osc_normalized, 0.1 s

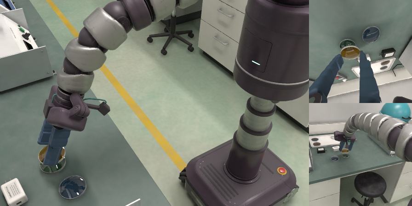R 875 42 73, 46 5 -89, 6 99 9, 65. Camera 891 604 705, -38 -65 -66, -86 51 0

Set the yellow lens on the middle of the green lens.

[0.002, 0.001, -0.012, 0.000, 0.000, 0.000, 0.00]
